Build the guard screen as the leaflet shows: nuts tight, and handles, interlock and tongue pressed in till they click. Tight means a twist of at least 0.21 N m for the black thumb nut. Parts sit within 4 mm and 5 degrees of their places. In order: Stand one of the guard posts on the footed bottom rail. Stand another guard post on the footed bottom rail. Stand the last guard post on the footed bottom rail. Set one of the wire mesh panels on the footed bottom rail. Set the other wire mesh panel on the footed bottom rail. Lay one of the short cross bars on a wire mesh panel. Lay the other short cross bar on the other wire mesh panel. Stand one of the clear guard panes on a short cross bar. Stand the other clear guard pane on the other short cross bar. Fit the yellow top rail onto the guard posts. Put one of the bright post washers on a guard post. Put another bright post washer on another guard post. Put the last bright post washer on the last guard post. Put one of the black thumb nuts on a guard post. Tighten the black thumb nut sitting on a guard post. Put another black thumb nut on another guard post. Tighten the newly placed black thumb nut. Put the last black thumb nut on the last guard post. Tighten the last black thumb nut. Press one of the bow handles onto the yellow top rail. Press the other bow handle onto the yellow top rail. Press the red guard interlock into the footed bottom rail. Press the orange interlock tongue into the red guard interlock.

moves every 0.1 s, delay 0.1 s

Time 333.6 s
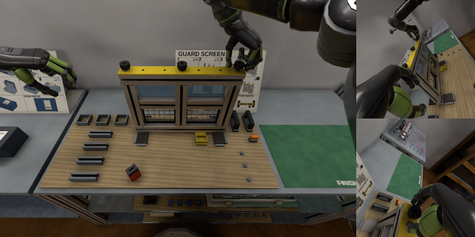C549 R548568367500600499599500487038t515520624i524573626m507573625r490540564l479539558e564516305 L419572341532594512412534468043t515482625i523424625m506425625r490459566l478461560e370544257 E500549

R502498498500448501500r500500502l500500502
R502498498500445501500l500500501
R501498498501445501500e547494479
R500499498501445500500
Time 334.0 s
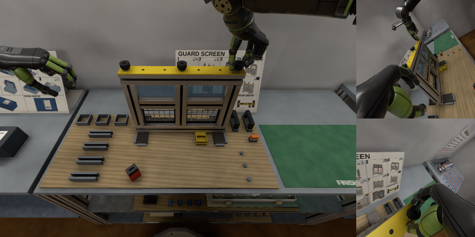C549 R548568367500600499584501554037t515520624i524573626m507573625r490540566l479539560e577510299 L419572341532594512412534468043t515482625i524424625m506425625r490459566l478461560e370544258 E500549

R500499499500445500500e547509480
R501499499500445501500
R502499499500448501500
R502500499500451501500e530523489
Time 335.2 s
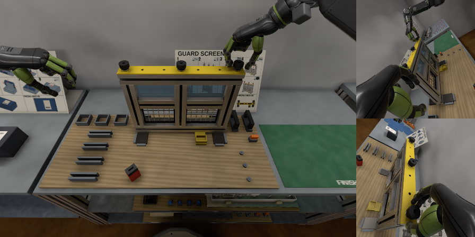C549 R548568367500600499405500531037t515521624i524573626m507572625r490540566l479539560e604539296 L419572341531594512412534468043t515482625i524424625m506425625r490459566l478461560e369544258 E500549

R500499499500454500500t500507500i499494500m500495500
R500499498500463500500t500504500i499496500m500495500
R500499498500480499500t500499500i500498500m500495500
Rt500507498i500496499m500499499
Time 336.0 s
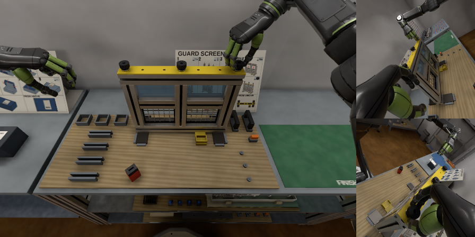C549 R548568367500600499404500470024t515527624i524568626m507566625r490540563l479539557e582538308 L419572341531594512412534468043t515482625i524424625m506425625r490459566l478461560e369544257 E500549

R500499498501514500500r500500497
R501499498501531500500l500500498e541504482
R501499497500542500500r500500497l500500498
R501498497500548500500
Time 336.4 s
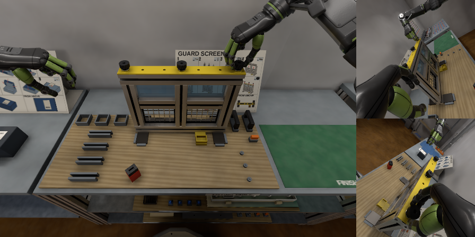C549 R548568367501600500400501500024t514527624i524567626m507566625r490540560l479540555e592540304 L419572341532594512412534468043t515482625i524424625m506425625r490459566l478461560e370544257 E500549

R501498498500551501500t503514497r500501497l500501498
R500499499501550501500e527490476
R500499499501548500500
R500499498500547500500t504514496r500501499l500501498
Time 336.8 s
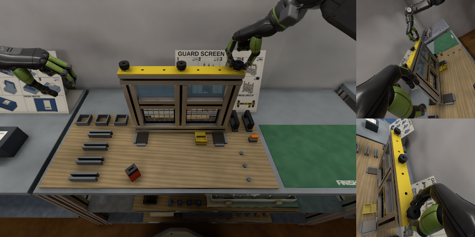C549 R548568367500600499426501567024t513527624i524567626m507567625r490541557l478541552e607538293 L419572341531594512412534468043t515482625i523424625m506425625r490459566l478461560e369544258 E500549

R500499499500547500500
R500499499500548500500
R500499499500550499500t505514497m499494498r499501499e482480509
R500499499500553499500
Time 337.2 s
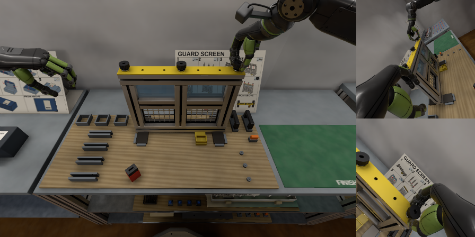C549 R548568367499600499497501600024t514527624i524567626m507567625r490542556l478542551e606529292 L419572341531594512412534468043t515482625i524424625m506425625r490459566l478461560e369544258 E500549

R500499499500555499500e464479520
R500499500500556499500
R500499500500556499500
R500500500499556499500e447489522
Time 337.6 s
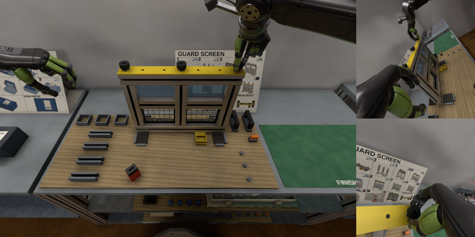C549 R548568367499600500571501571024t515527625i524567626m506566625r490542556l478542551e591523300 L419572341531594512412534468043t515482625i524424625m506425625r490459566l478461560e370544258 E500549

R501500499498557498500e441482516
R501500499499555498500e440484512
R501499500500550499500
R502500499499546499500t502513497m500496499r500501500e451507511
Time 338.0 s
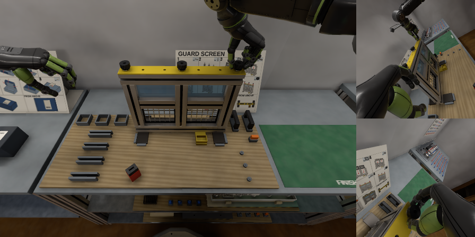C549 R548568368500600500600500499024t515528625i524567626m506566625r490542556l478542551e569518306 L419572341532594512412534468043t515482625i524424625m506425625r490459566l478461560e370544258 E500549

R502500499499533500500t501506498i499496499m500498499e460504506
R501499499500515500500t501500500i500501500m500501500r500499500
Rt501498500i500503500m500502500r500499500
Rt501496500i500504500m500504500
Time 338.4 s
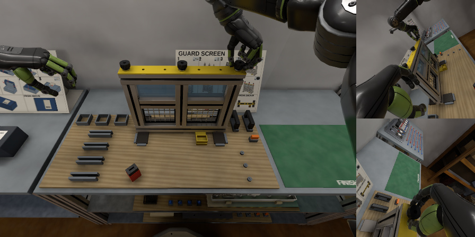C549 R548568367500600499595500470028t515526625i524569626m506568625r490542556l478542551e559519307 L419572341531594512412534468043t515482625i524424625m506425625r490459566l478461560e370543258 E500549

Rt501494500i500505500m500506500r500499502l500499502
Ri500503500m500504500r500499503l500499503
Rt500497500r500499507l501498506
Rr500499506l500500504
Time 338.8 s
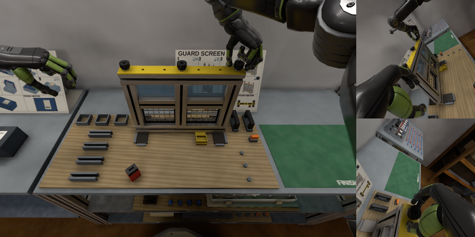C549 R548568367500600499595500470037t515521625i524573626m506573625r490541558l478541553e559519307 L419572341531594512412534468043t515482625i524424625m506425625r490459566l478461560e370543258 E500549

R501498498500487500500t500501500l500500502
R502499499501467500500r500500502l500500502
R502499498501452500500r500500502e537477483
R502498497500446501500r500500502
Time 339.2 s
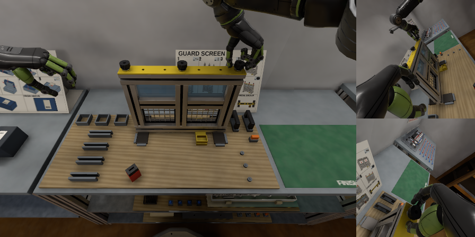C549 R548568367500600500599500512037t515521625i524573626m506573625r490540564l478540557e569512303 L419572341532594512412534468043t515482625i524424625m506425625r490459566l478461560e370544257 E500549

R501498498500445501500l501500501e544488480
R501499499500445501500r500500501l501500501
R500499498500445500500
R501499498500445500500l500499501e547511480
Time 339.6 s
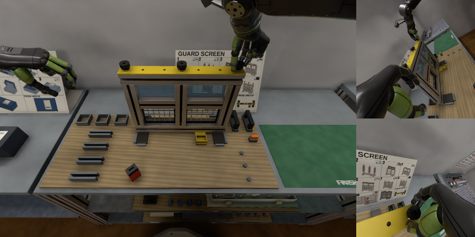C549 R548568367500600499567501575037t515521625i524573626m506573625r490540566l479540559e584510296 L419572341532594512412534468043t515482625i524424625m506425625r490459566l478461560e370544258 E500549

R501499499501446501500
R501499499501449501500
R502499499500451501500e528524490
R502499500500453501500
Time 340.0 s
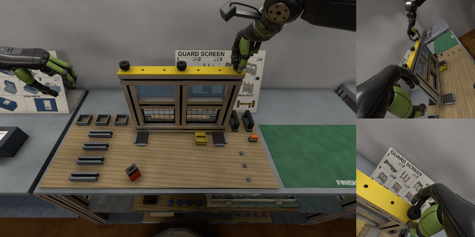C549 R548568367501600500494501600037t515521625i524573626m506573625r490540566l478539559e602517289 L419572341532594512412534468043t515482625i524424625m506425625r490459566l478461560e370544258 E500549

R501499500500455501500
R501499500500455501500e506539513
R501499500500453501500e497545521
R503501500500452500500e486539525
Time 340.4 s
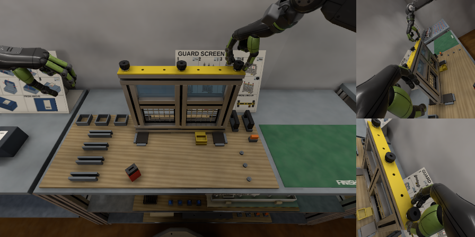C549 R548568368500600500432501573037t515521625i524573626m506573625r490540566l478539559e608529290 L419572341531594512412534468043t515482625i524424625m506425625r490459566l478461560e370544258 E500549

R502500499500449500500
R501500498500448500500t500505500i500494500m500493501
R500499498500451500500m500490501
R500499499500455500500t500505500i500494500m500495500
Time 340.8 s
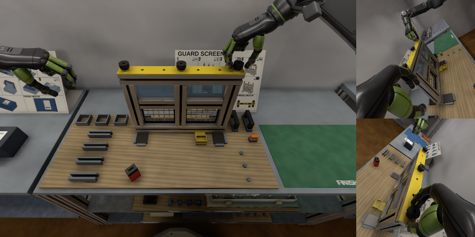C549 R548568367500600500400500499029t516525625i524569626m506568626r490540566l478539559e594540303 L419572341531594512412534468043t515482625i524424625m506425625r490459566l478461560e369544258 E500549

R500499498500468500500t499505500i500493500m500500499
R500499497500486499500t500504499i499497499m500498499
Rt500510497i499496498m500495498r500500498l501501498
Rt500515496i499495498m500493498r500500497
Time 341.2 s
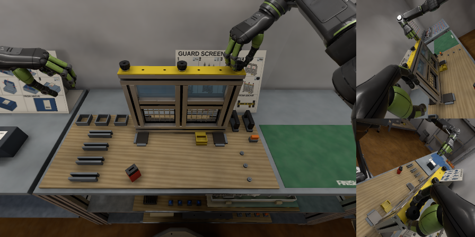C549 R548568367500600499404500470026t516525625i524567626m506566625r490540566l478539559e584539308 L419572341532594512412534468043t515482625i524424625m506425625r490459566l478461560e370544257 E500549

R501499499500500500500t500509498i499496499m500496499r500500497l501500497
R501499499500511500500r500500497l500500498
R501499498500528500500r500500497l500500498e537503483
R501499498500540500500t501510498m500496499r500500497l500500498
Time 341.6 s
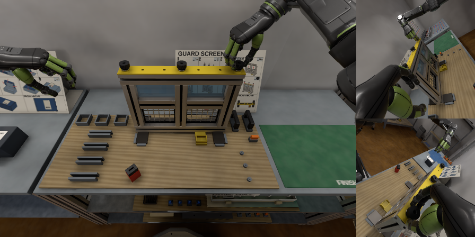C549 R548568367500600499402500482025t515526624i524567625m506565625r490540562l479540556e586539307 L419572341532594512412534468043t515482625i524424625m506425625r490459566l478461560e370544257 E500549

R502499498500547500500r500500497l501501498
R501499498501551500500t501512497i500495499m500495498l501501498
R500499498501551500500t501513497i500494499m500494498r500501497l500501498e529491475
R500499498500548501500l500500498
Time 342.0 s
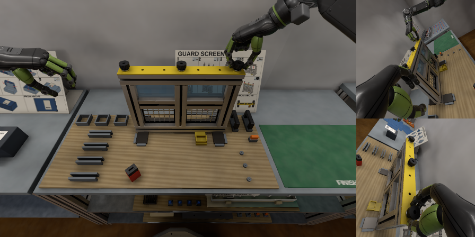C549 R548568367501600499413501550025t514526624i524566625m506566625r490540559l479540553e604540296 L419572341532594512412534468043t515482625i524424625m506425625r490459566l478461560e369544258 E500549

R500499499500547501500t503512497l500501498
R500499499500547500500r500501499
R500499499500547499500e493480500
R500499499500549499500
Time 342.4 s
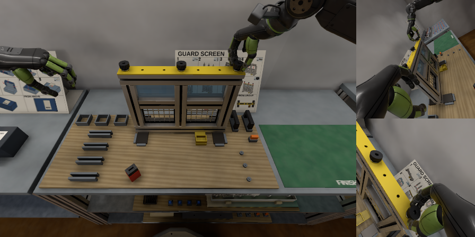C549 R548568367499600499466501594024t514526624i524566626m506566625r490541557l479542551e609534290 L419572341531594512412534468043t515482625i523424625m506425625r490459566l478461560e369544258 E500549

R500499499500552499500r499501499
R500499499500555499500e466480519
R500499499500556499500
R500499499500557499500
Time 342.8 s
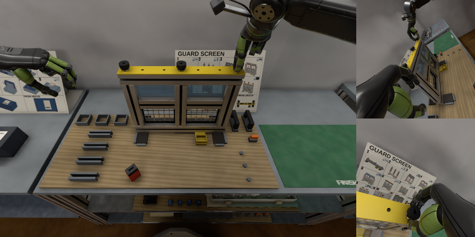C549 R548568367499600500542501591024t515526624i524566626m506566625r490542556l479542551e600525295 L419572341531594512412534468043t515482625i524424625m506425625r490459566l478461560e369544258 E500549

R500499499499557499500e448489523
R500500499498556499500e442483518
R500500499499555498500e439483513
R500499499500551498500e445496513
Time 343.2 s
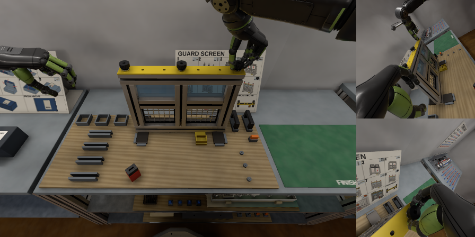C549 R548568367500600500598501520024t515526624i524566626m506566625r490542556l479542551e574517304 L419572341531594512412534468043t515482625i524424625m506425625r490459566l478461560e370544258 E500549

R501500499499546499500e451507512
R501500499499536500500t502507499i499497499m500496499e459507508
R501499499500519500500t500501500i500499500m500499500
Rt500498500i500502500m500502500
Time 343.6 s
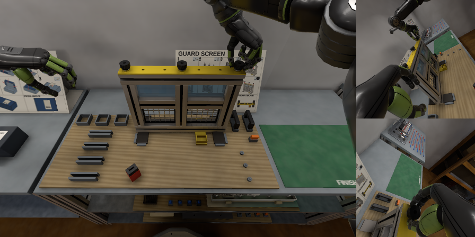C549 R548568367500600500596500471025t515526624i524567626m506566625r490542556l479542551e561519307 L419572341531594512412534468043t515482625i524424625m506425625r490459566l478461560e370544258 E500549

Rt500496500i500504500m500504500
Rt501494500i500507500m500506500r500499502l500499501
Rm500506500r500499504
Rt500498500i499502500m500503500l500498505
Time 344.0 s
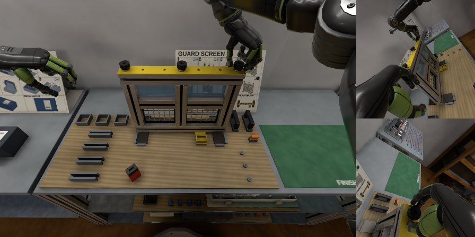C549 R548568367500600500595500470037t515520624i525573626m506572625r490541558l478541552e559519307 L419572341531594512412534468043t515482625i524424625m506425625r490459566l478461560e370544258 E500549

Rr500499506l500499504
R501499498500491500500t500501500
R501499498500471500500r500500504l501500502e519483490
R502498498500455501500r500500502
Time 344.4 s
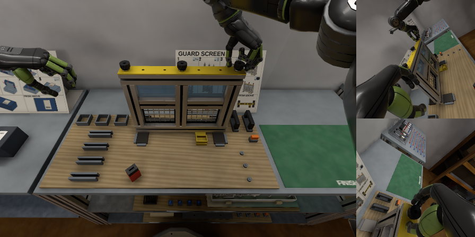C549 R548568367500600499598500480038t515520624i523573626m506573625r490540564l478540556e560518307 L419572341532594512412534468043t515482625i524424625m506425625r490459566l478461560e370544257 E500549

R502498497500448501500r500500502l500500502
R502499498500445501500l500500502e544486479
R501499498501445500500
R500499498501445500500
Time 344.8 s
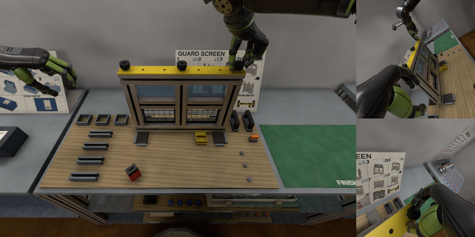C549 R548568367500600499583500555037t515521624i523573626m506573625r490540566l478540558e578510299 L419572341532594512412534468043t515482625i524424625m506425625r490459566l478461560e370544258 E500549

R500499499500445501500l501500501e548511481
R501499499500446501500
R502498499500448501500
R502499499500451501500e530523489
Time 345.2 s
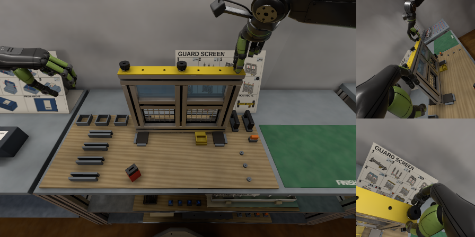C549 R548568367501600499507501600037t515521624i523573626m506573625r490540566l479540559e602516289 L419572341532594512412534468043t515482625i524424625m506425625r490459566l478461560e370544258 E500549

R502499499500454501500
R501499500500455501500
R501499500500455501500e508539511
R501499500500454501500e500545518
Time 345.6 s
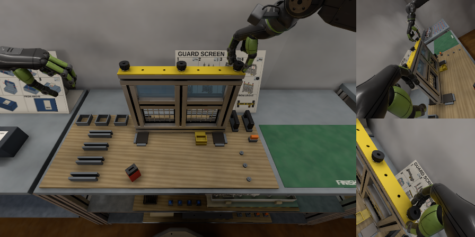C549 R547568367501600500442501582037t515521624i523573626m506573625r490540566l479540559e608528289 L419572341532594512412534468043t515482625i524424625m506425625r490459566l478461560e370544258 E500549

R503501500500452501500e489540523
R502500499500449500500
R501500499500448500500t500506500i500494500m500494500
R499499499500451500500t500511500m500489500
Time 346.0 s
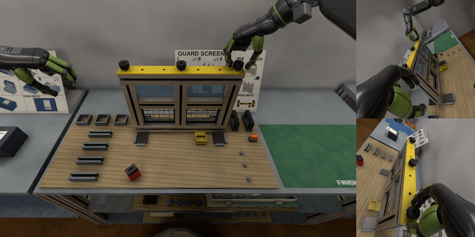C549 R548568367500600499402500521035t515522624i523572626m506572626r490540566l479540559e600539299 L419572341531594512412534468043t515482625i524424625m506425625r490459566l478461560e369544258 E500549

R499500498500455500500t500505500i500493500m500495500
R500500498500465500500t500499500i500493500m500497500
R500500498500482499500t500505499i500497499m500498499
Rt500512497i500496498m500496498r500500497l500500498
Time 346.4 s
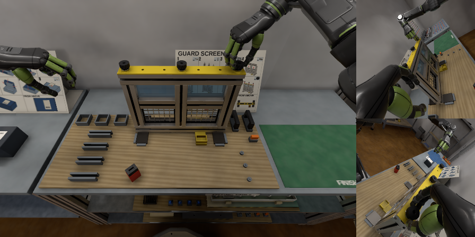C549 R548568367499600499404499472027t516523625i524566626m506565626r490540566l479540559e584539308 L419572341532594512412534468043t515482625i524424625m506425625r490459566l478461560e370544257 E500549

Rt500515496m500496498
R502499498500500500500t500512497i499497499m500497499r500500497l501500497
Rt500510498r500500497
Ri499495499m500495498r500500497l501500498
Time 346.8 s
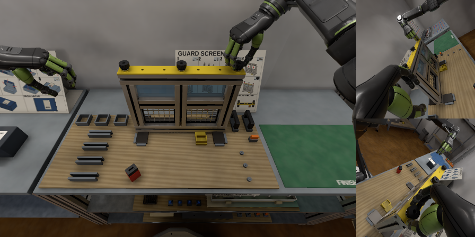C549 R548568367500600499404500472025t515526624i524567625m506566625r490540563l479540556e584539308 L419572341531594512412534468043t515482625i524424625m506425625r490459566l478461560e369544257 E500549

Rr500500497l500500498
hold
R501499497t500511497r500501497l500500498
Rl500501498
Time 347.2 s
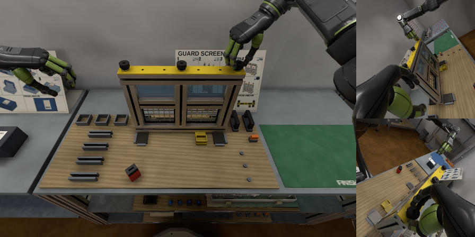C549 R548568367500600499404500472025t515526624i524567625m506566625r490540559l479540554e584539308 L419572341532594512412534468043t515482625i524424625m506425625r490459566l478461560e370544257 E500549

Rt501512497r500501498l500501498
Rr500501498l500501498
hold
R501499498500502500500i499495499r500501499l500501499
R501499498500516500500t501513497r499501499
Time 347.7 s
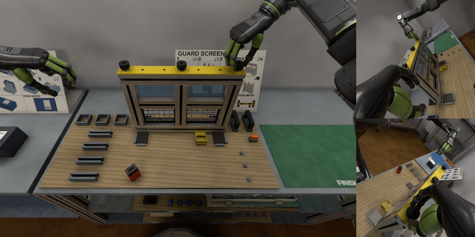C549 R548568367500600499404500472025t515526624i524567625m506566625r490541557l478541551e584539308 L419572341532594512412534468043t515482625i523424625m506425625r490459566l478461560e370544257 E500549

R501499497500533500500r499502499e540504481
R501498497500544500500t501514497
R501498497500549500500t502514497i500495499
R501499498501550501500t503513497m500494498
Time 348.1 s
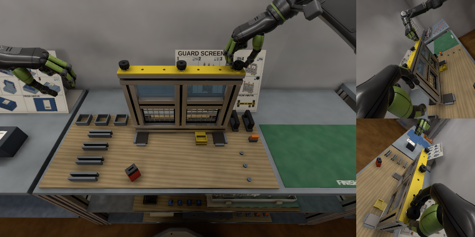C549 R548568367501600499405501532025t513527624i524566625m506567625r490543556l478542551e602540298 L419572341532594512412534468043t515482625i524424625m506425625r490459566l478461560e369544257 E500549

R500499498501549501500t504513497m500493498e524488478
R500499498500548500500
R500499499500547500500
R500499499501547500500
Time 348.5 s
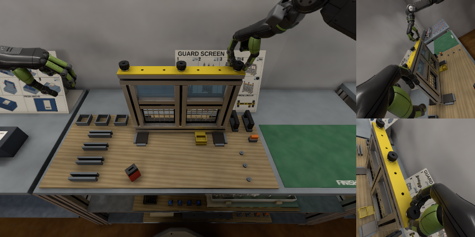C549 R548568367500600499449501586025t513527624i524566626m506567625r490543556l478542551e609534290 L419572341531594512412534468043t515482625i524424625m506425625r490459566l478461560e369544258 E500549

R500499499500549500500
R499499499500551499500t505513497i498494498e480479510
R500499499500551499500
R500499499500551499500
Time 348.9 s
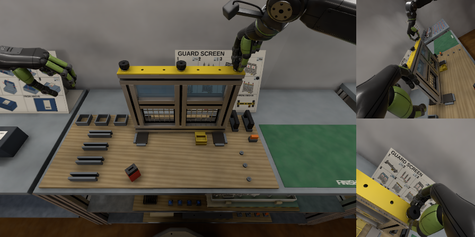C549 R548568367499600499511501599025t514527624i524567625m506567625r490543556l478542551e605528292 L419572341531594512412534468043t515482625i524424625m506425625r490459566l478461560e369543258 E500549

R500499499500551499500e460484522
R500499499500544499500t503508498i500496499m500496499
R500499499500525499500t500501500i500499500m500499500
Rt500498500i500502500m500502500
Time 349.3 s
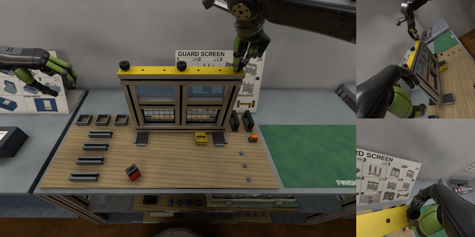C549 R548568367500600500571500570026t514527624i524567625m506567625r490543556l478542551e591522300 L419572341532594512412534468043t515482625i524424625m506425625r490459566l478461560e370544258 E500549

Rt500496500i500504500m500503500
Rt501494500i500506500m500505500r500499501l500499501
Rm500505500r500499502l500500503
Rt501498500i500502500m500503500r500498506l501498505
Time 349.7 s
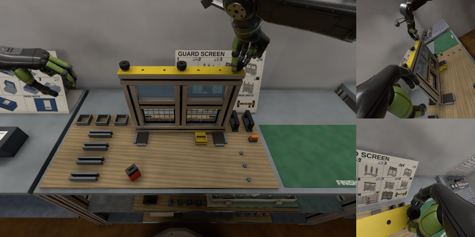C549 R548568367500600500572500570037t514521624i524573625m506572626r490542557l478541552e590522300 L419572341531594512412534468043t515482625i523424625m506425625r490459566l478461560e370544258 E500549

Rr500499504l501499503
R502499499500493500500m500499500r501497504l501498505
R502499499500475500500r500498503
R502498498500460500500r500499503e530508484
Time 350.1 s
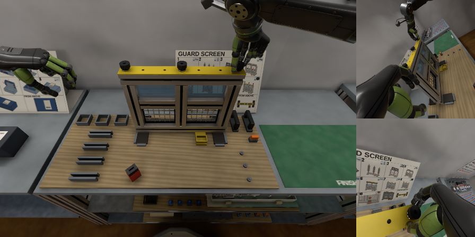C549 R548568367500600500565500576037t515521624i524573625m506573625r490540562l479539557e591523300 L419572341532594512412534468043t515482625i524424625m506425625r490459566l478461560e370544258 E500549

R502498498500454501500l500500502
R501498498500453501500r500501501
R501499499500453500500r500501501e524515486
R501499499500453500500t500509500i500490500m500495500r500501502
